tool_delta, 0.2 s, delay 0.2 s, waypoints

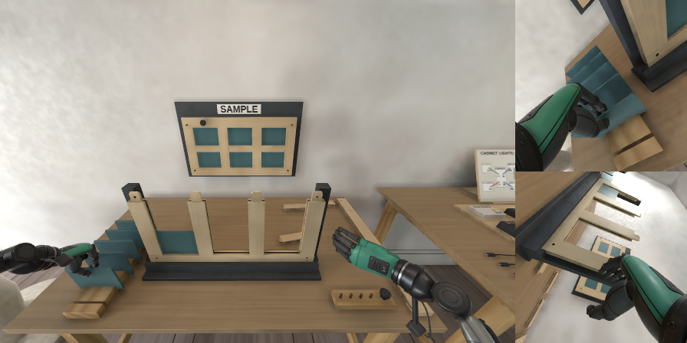R 289 434 379, 12 31 94, -99 -8 15, 67, tips 15 6 124, 21 88 126, 4 87 126, -13 88 122, -28 90 109. L -570 560 376, -1 100 0, -3 0 -100, 3, tips 15 -36 124, 23 -53 126, 6 -53 125, -10 -40 64, -21 -40 57. Base. Head 0 24. Camera 1424, 0 44 90, 100 0 0

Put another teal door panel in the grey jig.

R499500500500500500501i500501500m500501500r500501500l500500500 L500500478501500500497t501491497i499505498m500505498r500500496l500500497 B500500500
